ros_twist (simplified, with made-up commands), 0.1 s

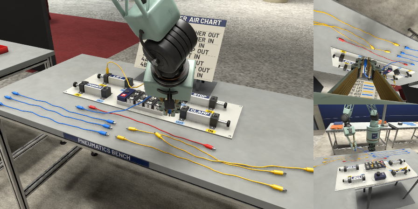R 800 -483 147, 57 18 -80, -26 97 4, 12. Camera 128 -725 567, 80 34 -49, 41 -91 3

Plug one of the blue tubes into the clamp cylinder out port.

twist: {linear: {x: 0.199, y: 0.006, z: -0.036}, angular: {x: 0.01, y: -0.28, z: -0.53}}
gripper: {position: 0.000}
